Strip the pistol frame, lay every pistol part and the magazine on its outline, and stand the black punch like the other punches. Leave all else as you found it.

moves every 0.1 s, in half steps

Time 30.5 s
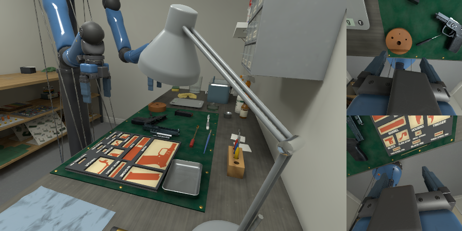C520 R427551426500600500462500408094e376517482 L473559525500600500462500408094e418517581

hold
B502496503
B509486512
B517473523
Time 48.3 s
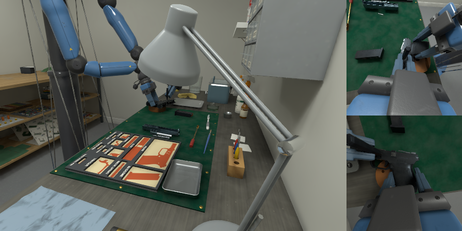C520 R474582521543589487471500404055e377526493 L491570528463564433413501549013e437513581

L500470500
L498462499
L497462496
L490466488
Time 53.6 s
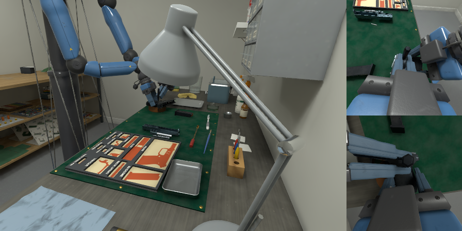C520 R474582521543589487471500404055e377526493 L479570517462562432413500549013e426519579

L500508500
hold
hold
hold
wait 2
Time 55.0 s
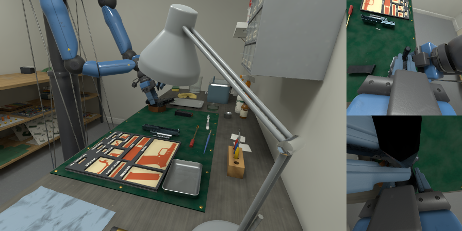C520 R473578517543590490478500402055e374527491 L479555514463563432408487538013e424520579

R478498410501464498500 L489500478525460535500
R476500402501462498500 L488502476524460537500
R476500402498460499500 L489502474524458537500
R477500405498460499500 L488502476522458536500
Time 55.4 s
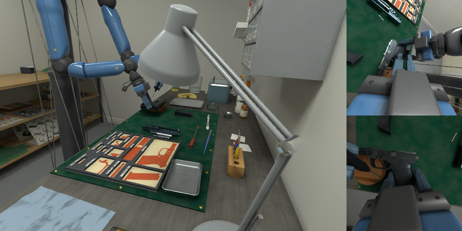C520 R468578495545589504508501400055e363528486 L476555509466566433410457503013e421520577

R477500405498460499500 L488504476522458536500
R477500405498460499500 L487504473522458536500
R476500402498460499500 L486504470522458536500
R476502402497460501500 L484508469520456535500
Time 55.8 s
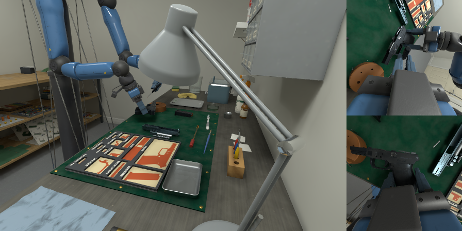C520 R463578474542589518538501407055e362528485 L473556503469568434430437467013e419521576

R476502402499460502500 L485508468520456535500
R476500407500460500500 L485508468519456537500
R479500426498468499500 L484510469519456537500
R486500448497478501500 L484514469518456534500
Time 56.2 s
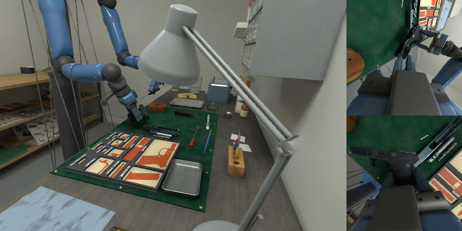C520 R458579454535589529562501422055e370527480 L470558496472570435466429438013e417522574

R493500474 L484514469518456534500
L483516471518456536500
R499498502500498500500 L485518472518454536500
L486520470517454533500
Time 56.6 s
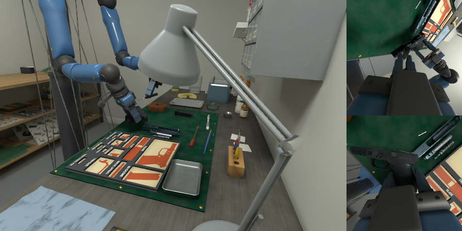C520 R457579451533590530566501425055e372527478 L466562489475572436509435424013e415522572

L484522469517454533500
L486526470516454535500
L487530473516454535500
L487530473515454532500
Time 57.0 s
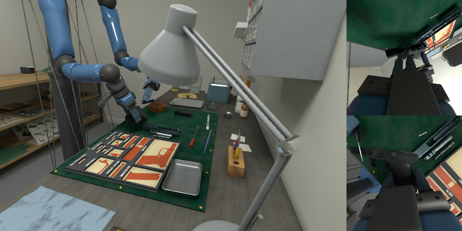C520 R457579451533590530566501425055e372527478 L463568482478574437550453428013e414522569

L487532473515452532500
L488536476514452534500
L489540478514452534500
R499498502503502499500 L489544478512452533500
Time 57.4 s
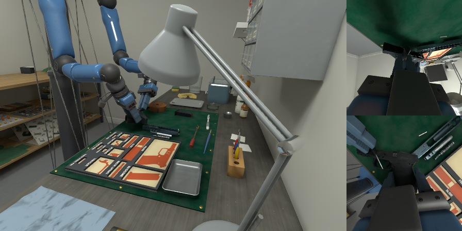C520 R457579451533590530566500425056e372527478 L461577476482576438583478449013e413521567

R500498500 L489544481511456531500
L493542487511460526500
L494538490509472518500
L493540492504488509500
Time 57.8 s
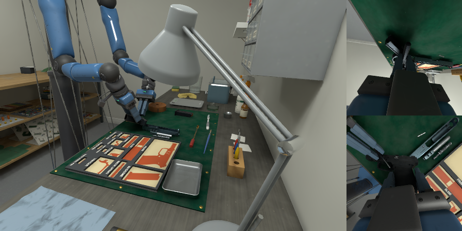C520 R457578451534590529565499424055e372527478 L460583474485577438597498474013e414520565

L493548492503496504500
L493558492504498500518
hold
R506500492502500501500 L505504494502500501500
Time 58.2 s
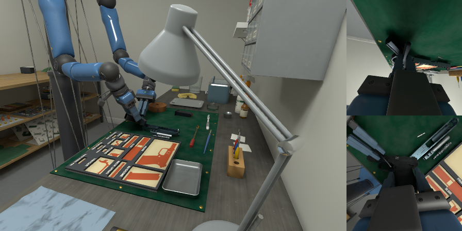C520 R457578451535589529565499424056e372526478 L460583474485576437597500476012e415520564

hold
L503506490
R502502501 L499504497499500497482
L499504502
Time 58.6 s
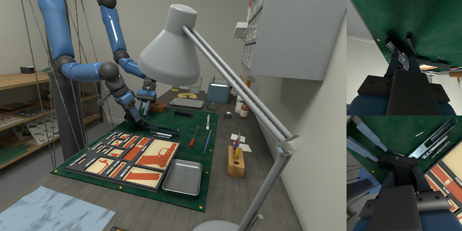C520 R457577449534589529565500424055e372527478 L461583473484576437597501476030e415520564

hold
hold
hold
L506500496499500497516
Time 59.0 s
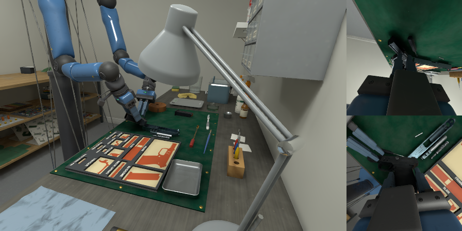C520 R458577449535589529564500423055e372527478 L460583473483576437597502476014e414520564

L505484498
R500502504 L509464500
R495490504 L518450514
R490480511500504500500 L529446526
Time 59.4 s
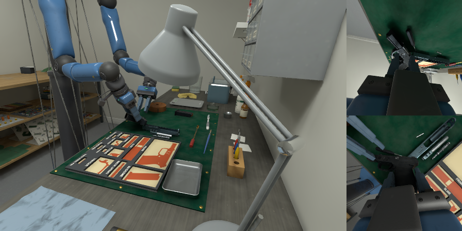C520 R458576450534589529565501424055e372527478 L462576474484576437597501476030e414521566

R483484529500514500500 L540448536
R479494545501522498500 L544454541
R482500545503522499500 L540462536
R484506535503518499500 L531472527
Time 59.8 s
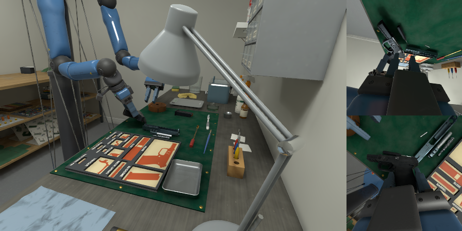C520 R454575458538589525553501415055e363528484 L471566482484576437597501476030e417520568

R488516514 L518486514
R491524500
R492524494
R490524493
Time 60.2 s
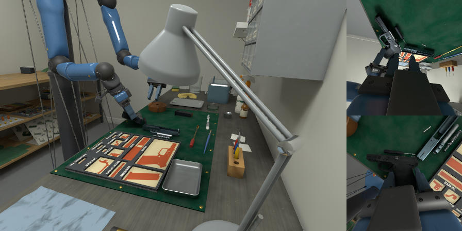C520 R452579460539589525550502414055e360528486 L474564484484576437597501476030e418520568

R489524495
R490524497497502501500
R493526496
R493526496
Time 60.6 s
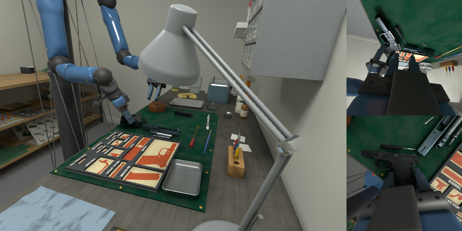C520 R450585458539589524550502413056e359528487 L473564484484576437597501476030e418520568

R495522497
R496520498
R498518499
R498516499497500501512
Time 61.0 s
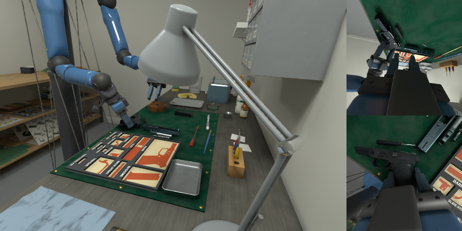C520 R449589458539589524550502413055e359528487 L473564484484576437597501476030e418520568

R500510500
hold
hold
hold
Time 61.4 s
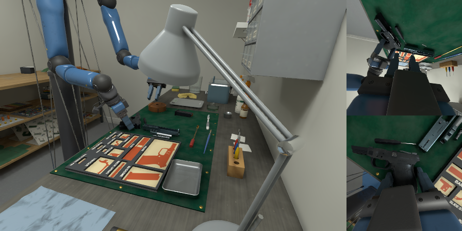C520 R449591458539589523550501413067e359528487 L473564484484576437597501476030e418520568

hold
hold
hold
hold
hold
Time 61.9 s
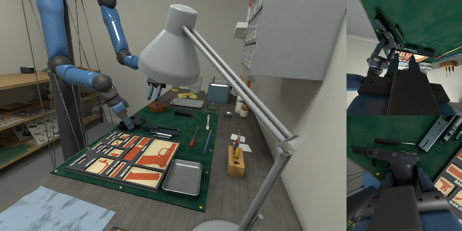C520 R449591458539589523550501413067e359528487 L473564484484576437597501476030e418520568

hold
hold
R499502502 L501502503
hold
hold
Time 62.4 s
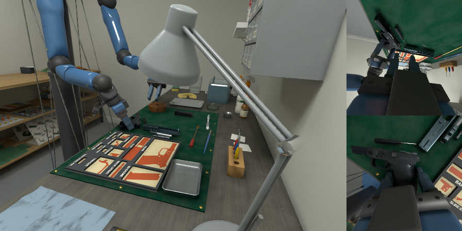C520 R449591458539589523550501413067e359528487 L474565484484576437597501476030e418520568

hold
R500500500498504499500
R498500499498506499500
R497500501500506500500
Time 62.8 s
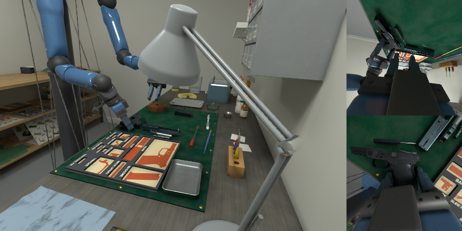C520 R448591458540589522547500412067e358528488 L474565484484576437597501476030e418520568

R498498499501506498500
hold
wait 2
R500500500500500500460
R500500500500500500460
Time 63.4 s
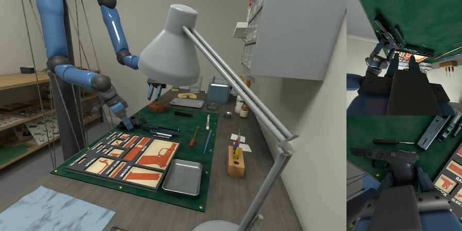C520 R448591458541589521545500411067e357528488 L474565484484576437597501476030e418520568

R499500502500500500460
hold
R500500500500500500460
R500500500500500500490
R500500500500500500490
R500500500500500500490
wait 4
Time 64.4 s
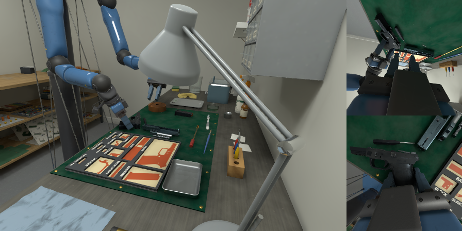C520 R448591458541589521545500411056e357528488 L474565484484576437597501476030e418520568

R500486500
R500470500
R500460500
R501458498500496500500
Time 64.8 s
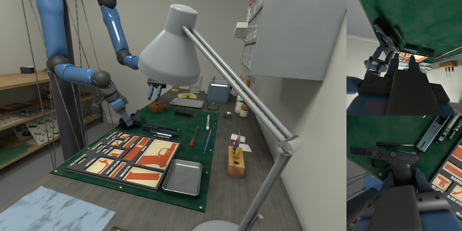C520 R448586458541589521545500411056e357528488 L474565484484576437597501476030e418520568

R509464487500482500500
R515476476501468498500
R515486476503468499500
R512492481502476501500
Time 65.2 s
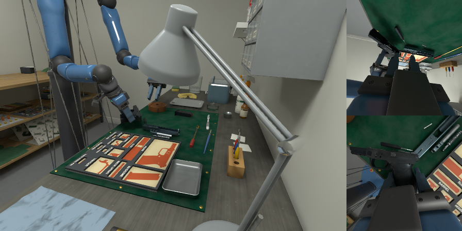C520 R451580454536589529562500421056e364528483 L474565484484576437597501476030e418520568

R507494490500488500500
hold
hold
hold
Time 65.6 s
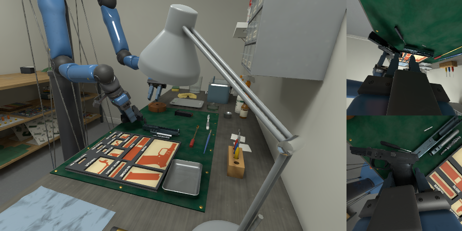C520 R452580453535589531566500425056e367527482 L474565484484576437597501476030e418520568

hold
B500499501
B502493500
B503485500
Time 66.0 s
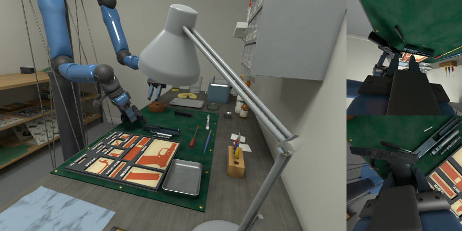C520 R452579452535589530566500425056e366527481 L474565484484576437597501476030e418520567

B505477500
B506469500
B507462500
B508457500
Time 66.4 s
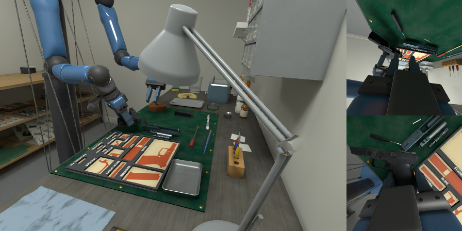C520 R451579439535589530566500425056e366527467 L473565470484576437597501476030e417520554

B510452500
B511447499
L500500500 B511443500
B511441500
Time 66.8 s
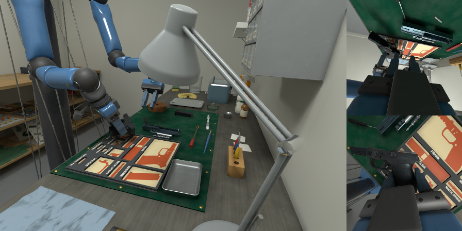C520 R449579415535589530566500425056e364527444 L471565446484576437597501476030e416520530

B512439500
B512437499
B512437500
B512439500
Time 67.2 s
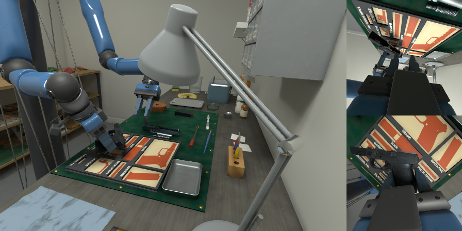C520 R447580386535589531566500425056e362527415 L469565417484576437597501476030e414520501

B512441500
B511444499
B511447500
B510452500
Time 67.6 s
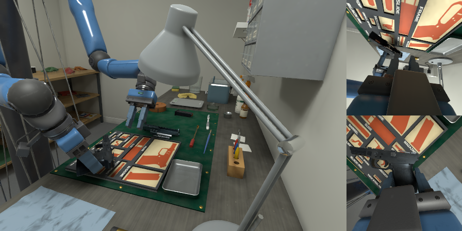C520 R446580360535589531566500424056e361527389 L468565391484576437597501476030e413520476

B508457500
B507464500
B506470500
B504477500
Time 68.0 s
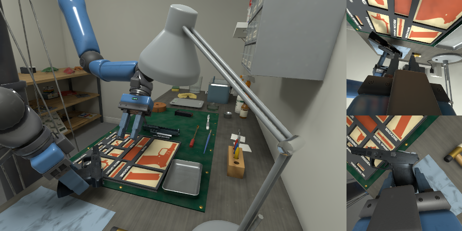C520 R445580342535589531566501424056e360527372 L467565373484576437597501476030e412520458

B503485500
B502493500
hold
hold
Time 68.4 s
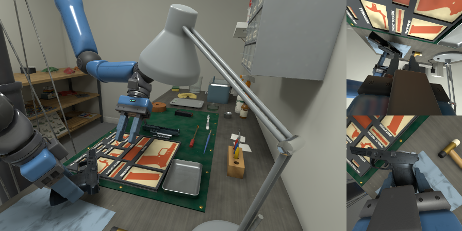C520 R445580338535589531566500424056e359527368 L466565369484576437597501476030e411520454

hold
hold
hold
hold
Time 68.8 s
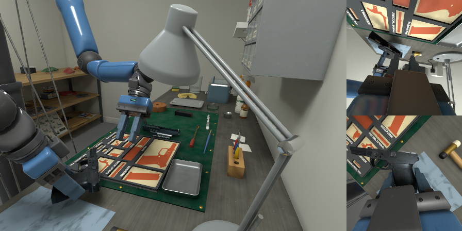C520 R445580339535589530566500424056e359527368 L467565370484576437597501476030e411520454

hold
hold
hold
hold
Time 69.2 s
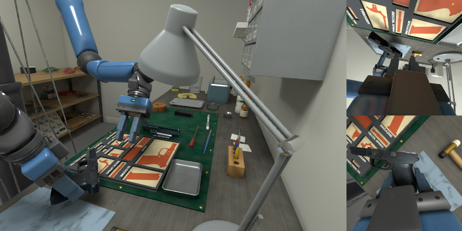C520 R445580339535589530566500424056e359527368 L467565370484576437597501476030e411520454

hold
R485498503 L496500498500510491500
R468498506 L493502496500522482500
R452498511 L488502494501534471500
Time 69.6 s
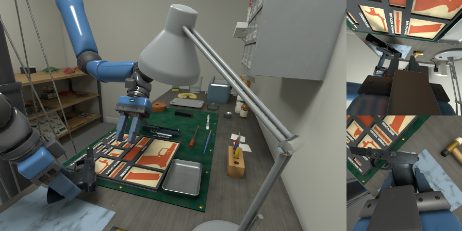C520 R441580339535589530566500424056e357528370 L466565370484577438595494468030e411520454

R441498515 L486502493500544464490
R448498514499502502500 L484502492501548462500
R463498510 L484502492501550462500
R482500504 L486502493501552462500
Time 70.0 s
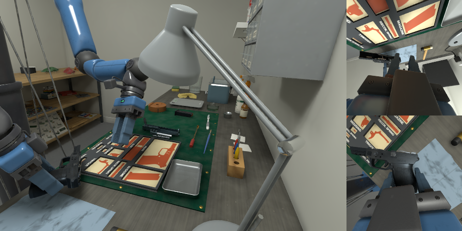C520 R430579342534589530565500424056e349527376 L462566368486582445572470437020e410520452

R496500500 L487502491502552465500
L487504491502552465500
L485504490501552467500
L484502492503552468500
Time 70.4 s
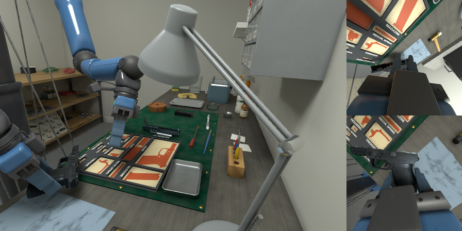C520 R430580342534589530565500424056e349527376 L460567366487586451532457415020e409519450

L483502494503554468500
L486502493502554470500
R500498500 L487502491503556472500
L486502493505556473500
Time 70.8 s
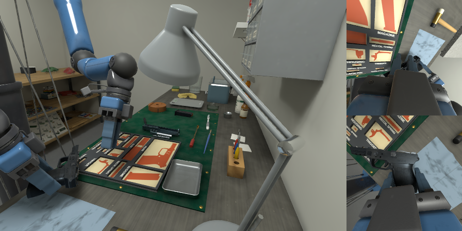C520 R430579342534589530565500424056e349527376 L456567364489590458484457411020e408519447

L484502492505556473500
L484502492504556475500
L484502492504556475500
L486502493504558475500
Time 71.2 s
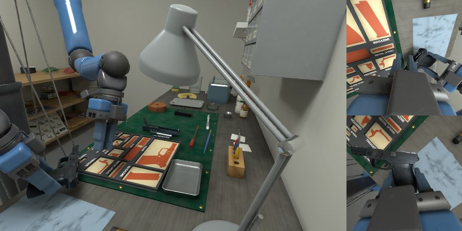C520 R430580342534589530565500424056e349527376 L453568362491594466440468427020e408518444

L486502493505558478500
L486502493506558480500
L484502492506560480500
L486502493507560481500
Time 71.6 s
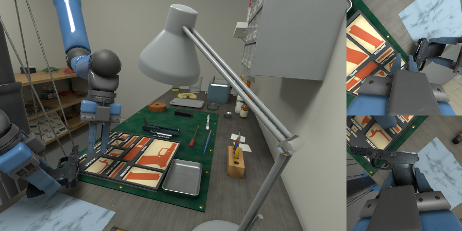C520 R430580342534589530565500424056e349527376 L450569360493596473409483461020e407517441

L484502492507560481500
L486502493506558483500
L486502493507560486500
L486502493506560488500
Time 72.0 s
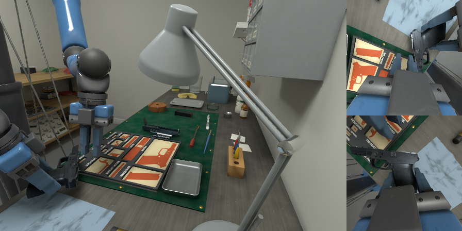C520 R430579342534589530565500424056e349527376 L446569358495598482400496506020e407515436

L484502492506560488500
L484502492508560488500
L487500491508562488500
L486500493509562491500
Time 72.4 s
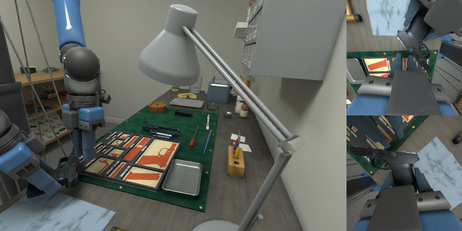C520 R430580342534589530565500424056e349527376 L443570356497599489414503551020e406513432

L485502494508560493500
L484502492508560493500
L486500493510560494500
L488500494508548497500
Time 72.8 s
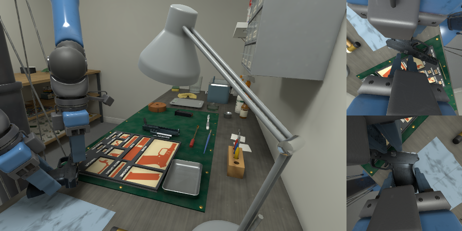C520 R430579342534589530565500424056e349527376 L440570355499600498447502585020e405510428

L494500495505534498500
L496500498503518499500
hold
hold
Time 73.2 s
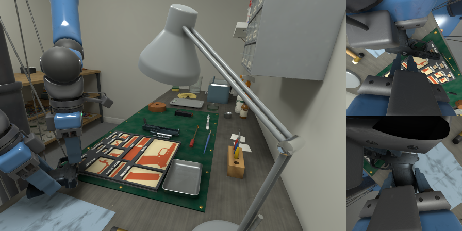C520 R430580342534589530565500424056e349527376 L439570354500600500461500592020e405509426

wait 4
R500496500 L497498501
hold
hold
R497498501
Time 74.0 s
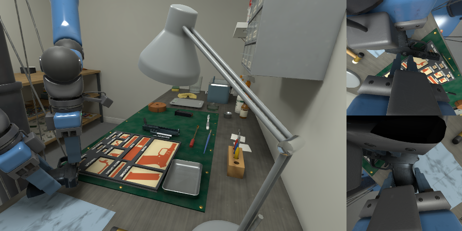C520 R430579342534589530565500424056e349527376 L439570354500600500461500592020e405509426

hold
L500500500
L502506501
L504514502
